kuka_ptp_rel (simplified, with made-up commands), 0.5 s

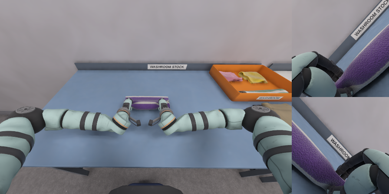R joints 76 46 -87 115 28 -102 136, 563 -88 826, 53 -1 -85, 85 -2 53, 17, tips 14 24 105, 17 54 106, 4 55 105. L joints 75 48 -86 115 25 -97 133, 565 94 827, 53 -1 -85, -85 2 -53, 15, tips 14 -27 104, 17 -54 105, 3 -54 105. Torso joints 179. Base. Head 0 34. Camera 189 0 1297, 69 0 -72, 0 -100 0

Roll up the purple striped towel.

R: PTP_REL {A1 -0.64, A2 -0.01, A3 0.37, A4 1.08, A5 0.25, A6 -1.39, A7 0.26}
R: GRIP(2.3)
L: PTP_REL {A1 -0.67, A2 0.14, A3 0.25, A4 1.06, A5 0.04, A6 -1.12, A7 0.25}
L: GRIP(2.9)
L: SET_thumb({thumb_x -0.3, thumb_y 4.6, thumb_z 1.2})
L: SET_index({index_x 1.0, index_y -2.9, index_z 1.2})
L: SET_middle({middle_x -0.1, middle_y -1.7, middle_z 1.4})
SET_base({forward 4.8, left 0.0, turn_left -0.01})
